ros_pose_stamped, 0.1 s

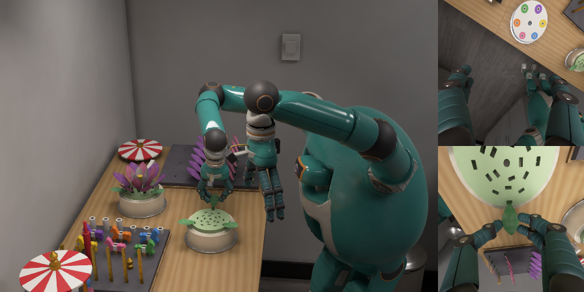R 391 -185 103, -4 -21 -98, 87 -49 7, 24, tips 0 -22 145, 12 19 146, -12 17 146. L 489 375 440, 0 1 -100, 0 -100 -1, 126, tips 0 75 145, 12 -74 147, -12 -74 147. Base. Camera 983 1431 1148, -32 -84 -45, -93 36 -2
right_pose: {position: {x: 0.3907, y: -0.1854, z: 0.1032}, orientation: {x: 0.860, y: 0.499, z: -0.073, w: 0.080}}
right_gripper: {position: 0.0237}
right_thumb: {thumb_x: 0.0000, thumb_y: -0.0225, thumb_z: 0.1448}
right_index: {index_x: 0.0115, index_y: 0.0193, index_z: 0.1461}
right_middle: {middle_x: -0.0115, middle_y: 0.0174, middle_z: 0.1461}
left_pose: {position: {x: 0.4889, y: 0.3746, z: 0.4402}, orientation: {x: -1.000, y: 0.000, z: 0.002, w: 0.005}}
left_gripper: {position: 0.1261}
left_thumb: {thumb_x: 0.0000, thumb_y: 0.0751, thumb_z: 0.1454}
left_index: {index_x: 0.0115, index_y: -0.0741, index_z: 0.1465}
left_middle: {middle_x: -0.0115, middle_y: -0.0741, middle_z: 0.1465}
base: {forward: 0.0000, left: 0.0000, turn_left: 0.000}

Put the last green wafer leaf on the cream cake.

right_pose: {position: {x: 0.3906, y: -0.1853, z: 0.1022}, orientation: {x: 0.859, y: 0.500, z: -0.075, w: 0.076}}
right_gripper: {position: 0.0089}
right_thumb: {thumb_x: 0.0000, thumb_y: -0.0191, thumb_z: 0.1439}
right_index: {index_x: 0.0115, index_y: 0.0163, index_z: 0.1452}
right_middle: {middle_x: -0.0115, middle_y: 0.0151, middle_z: 0.1453}
left_pose: {position: {x: 0.4888, y: 0.3747, z: 0.4403}, orientation: {x: -1.000, y: 0.000, z: 0.002, w: 0.005}}
base: {forward: 0.0000, left: 0.0001, turn_left: 0.000}
